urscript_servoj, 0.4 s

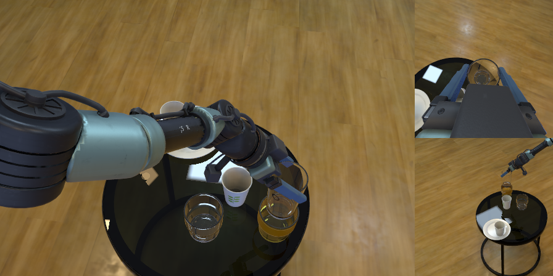R joints 62 81 -126 76 38 -35 83, 587 -276 701, 55 -29 -78, -46 -89 0, 71. Torso joints 521. Camera 228 -499 1336, 36 50 -79, 81 -59 -1
servoj([1.0892, 1.4057, -2.2049, 1.3321, 0.6550, -0.6037, 1.4559])
rq_move(28)
set_torso([0.521])

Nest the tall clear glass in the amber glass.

servoj([1.0858, 1.3837, -2.2035, 1.3105, 0.6489, -0.5960, 1.4491])
rq_move(43)
